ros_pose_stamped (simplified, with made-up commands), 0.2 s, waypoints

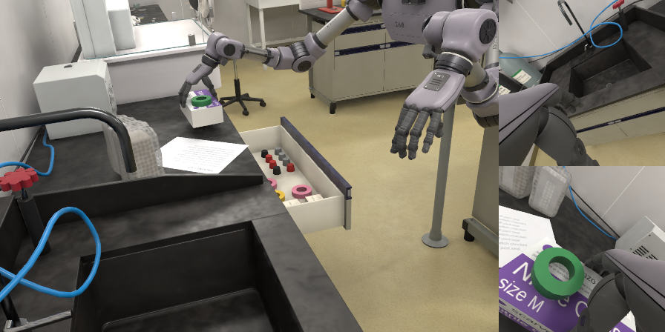R 584 -554 901, -1 0 -100, 97 -24 -1, 96, tips 15 -13 122, 27 112 121, 5 111 124, -17 111 120, -40 102 103. L 592 425 1049, 0 0 -100, -100 0 0, 96, tips 15 12 123, 26 -105 124, 5 -106 125, -16 -106 122, -40 -102 103. Base. Camera 1301 954 1437, -46 -77 -44, -83 55 -9
right_pose: {position: {x: 0.5842, y: -0.5542, z: 0.9007}, orientation: {x: -0.788, y: -0.615, z: 0.003, w: 0.002}}
right_gripper: {position: 0.0960}
right_thumb: {thumb_x: 0.0149, thumb_y: -0.0131, thumb_z: 0.1222}
right_index: {index_x: 0.0266, index_y: 0.1116, index_z: 0.1208}
right_middle: {middle_x: 0.0050, middle_y: 0.1106, middle_z: 0.1238}
right_ring: {ring_x: -0.0165, ring_y: 0.1107, ring_z: 0.1199}
right_little: {little_x: -0.0397, little_y: 0.1020, little_z: 0.1028}
left_pose: {position: {x: 0.5921, y: 0.4247, z: 1.0494}, orientation: {x: -0.707, y: 0.707, z: 0.001, w: 0.000}}
left_gripper: {position: 0.0960}
left_thumb: {thumb_x: 0.0150, thumb_y: 0.0120, thumb_z: 0.1231}
left_index: {index_x: 0.0259, index_y: -0.1054, index_z: 0.1244}
left_middle: {middle_x: 0.0050, middle_y: -0.1062, middle_z: 0.1253}
left_ring: {ring_x: -0.0161, ring_y: -0.1063, ring_z: 0.1217}
left_little: {little_x: -0.0397, little_y: -0.1020, little_z: 0.1032}
base: {forward: 0.0000, left: 0.0000, turn_left: 0.000}

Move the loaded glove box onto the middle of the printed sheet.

right_pose: {position: {x: 0.6148, y: -0.5114, z: 0.9018}, orientation: {x: -0.777, y: -0.629, z: -0.002, w: 0.001}}
right_gripper: {position: 0.0945}
right_thumb: {thumb_x: 0.0129, thumb_y: 0.0150, thumb_z: 0.1242}
right_index: {index_x: 0.0266, index_y: 0.0846, index_z: 0.1268}
right_middle: {middle_x: 0.0060, middle_y: 0.0927, middle_z: 0.1258}
right_ring: {ring_x: -0.0156, ring_y: 0.0988, ring_z: 0.1229}
right_little: {little_x: -0.0424, little_y: 0.1017, little_z: 0.1029}
left_pose: {position: {x: 0.5925, y: 0.4246, z: 1.0495}, orientation: {x: -0.707, y: 0.707, z: 0.000, w: 0.000}}
base: {forward: -0.0001, left: -0.0002, turn_left: 0.000}
